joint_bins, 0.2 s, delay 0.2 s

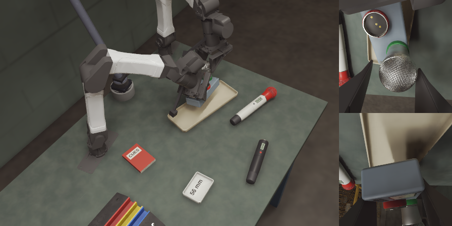R joints 46 9 108 27 75 -35, 339 17 938, 20 59 -78, -98 12 -16, 62. L joints 25 2 97 70 92 83, 336 128 998, 19 -6 -98, -83 52 -19, 64. Camera 704 -859 1960, -32 57 -76, 91 42 -7

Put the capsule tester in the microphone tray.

128 128 128 128 128 129 176 128 133 121 128 128 94 152
